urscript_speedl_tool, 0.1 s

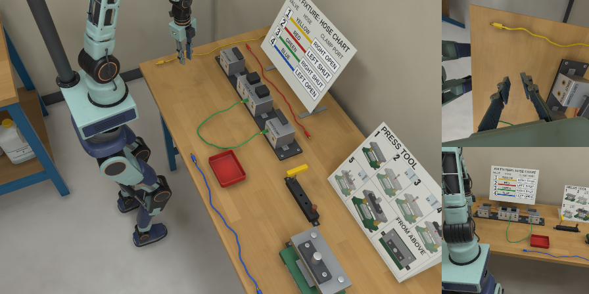R -138 1197 1314, 0 100 -1, 66 1 75, 30. Camera 1319, 1 81 58, 100 -1 0

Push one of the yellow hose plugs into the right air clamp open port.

speedl(in_tool([0.199, 0.030, -0.001, 0.00, 0.00, -1.43]), a=5)
rq_move(199)
